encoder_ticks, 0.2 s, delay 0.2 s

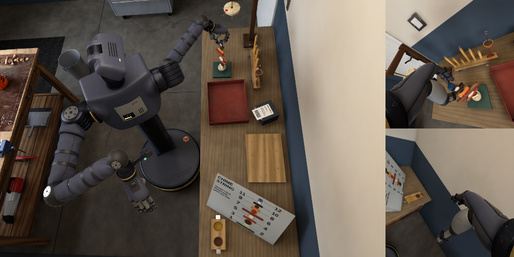R joints 93 31 -67 116 -115 105 -104, 497 -75 1363, 0 0 -100, 100 0 0, 96, tips 15 -12 123, 21 106 124, 4 106 125, -13 107 122, -28 104 102. L joints -41 2 118 95 52 -79 -21, -227 631 1095, 0 -1 -100, -9 -100 1, 28, tips 15 -25 124, 24 -68 126, 6 -69 125, -10 -40 66, -22 -39 59. Torso joints 923. Camera 783 125 2424, -39 7 -92, 43 90 -12
3103,2397,1282,3366,736,3243,863,96,15,-12,123,21,106,124,4,106,125,-13,107,122,-28,104,102,1579,2073,3387,3129,2636,1149,1814,28,15,-25,124,24,-68,126,6,-69,125,-10,-40,66,-22,-39,59,923

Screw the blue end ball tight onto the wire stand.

3103,2397,1282,3365,736,3243,863,96,15,-12,123,21,106,124,4,106,125,-13,107,122,-28,104,102,1591,2069,3385,3151,2589,1154,1880,28,15,-25,124,24,-68,126,6,-68,125,-10,-41,66,-21,-39,59,923
